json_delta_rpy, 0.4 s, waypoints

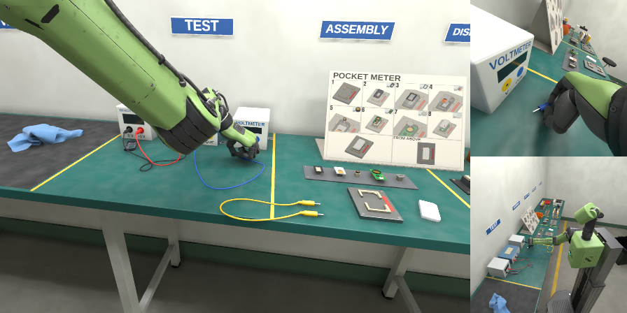R 421 -568 6, 19 -8 -98, -37 -93 1, 0, tips 17 35 107, 19 57 107, 7 44 73, -10 40 65. Base. Camera -283 -375 367, 88 -20 -44, -21 -98 3

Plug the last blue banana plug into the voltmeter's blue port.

{"arm": {"position": {"x": -21.7, "y": 3.5, "z": 18.8}, "rotation": {"roll": -3.0, "pitch": 2.9, "yaw": 3.2}, "grip": 0.14, "thumb": {"thumb_x": 0.0, "thumb_y": -8.4, "thumb_z": 0.0}, "index": {"index_x": -1.1, "index_y": 9.3, "index_z": 0.8}, "middle": {"middle_x": -1.0, "middle_y": 0.0, "middle_z": 1.0}, "ring": {"ring_x": 0.0, "ring_y": 0.0, "ring_z": 1.8}}}
